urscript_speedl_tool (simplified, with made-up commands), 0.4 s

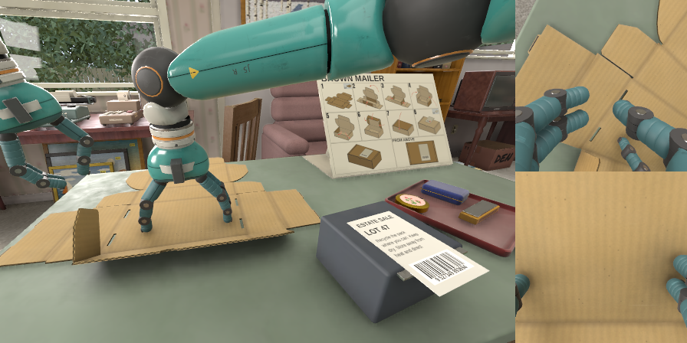R -124 232 337, -1 99 11, 96 -2 26, 125, tips 0 -73 145, 12 70 146, -12 67 147. L -327 151 352, 16 97 20, 69 -25 68, 20, tips 0 19 145, 12 -18 147, -12 -18 146. Base. Camera 251, 0 39 92, 100 0 0

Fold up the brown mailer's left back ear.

right: speedl(in_tool([0.000, 0.000, 0.000, 0.00, 0.00, 0.00]), a=5)
right: rq_move(10)
right: set_thumb([0.000, 0.002, 0.003])
right: set_index([0.000, 0.000, 0.000])
right: set_middle([0.000, 0.006, -0.001])
left: speedl(in_tool([0.128, 0.004, 0.087, -0.20, 0.06, -0.38]), a=5)
left: rq_move(213)
left: set_thumb([0.000, 0.000, 0.000])
left: set_index([0.000, 0.000, 0.000])
left: set_middle([0.000, 0.000, 0.000])
set_base([0.000, 0.000, 0.000])
